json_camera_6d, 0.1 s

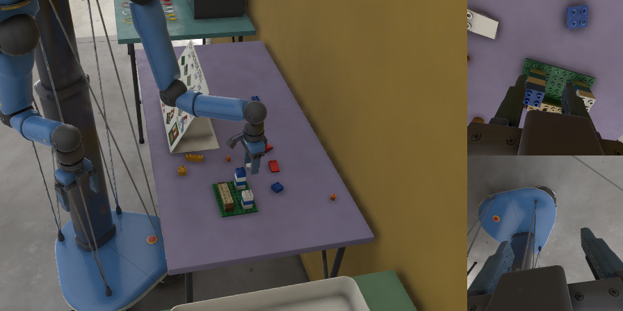R -457 123 1432, -4 76 65, -62 49 -62, 94. L 61 34 1660, -3 76 65, 35 61 -71, 50. Base. Camera 1969, 4 -76 -65
{"right": {"position": [-0.457, 0.123, 1.432], "rotation": [0.787, 0.424, -0.449, -0.616, 0.491, -0.616], "gripper": 0.094}, "left": {"position": [0.061, 0.034, 1.660], "rotation": [0.936, -0.204, 0.287, 0.351, 0.615, -0.706], "gripper": 0.050}, "base": [0.000, 0.000, 0.000]}

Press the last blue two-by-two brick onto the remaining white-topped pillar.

{"right": {"position": [-0.456, 0.123, 1.432], "rotation": [0.787, 0.424, -0.449, -0.616, 0.491, -0.616], "gripper": 0.094}, "left": {"position": [0.103, 0.049, 1.671], "rotation": [0.886, -0.278, 0.371, 0.462, 0.586, -0.666], "gripper": 0.050}, "base": [0.000, 0.000, 0.000]}
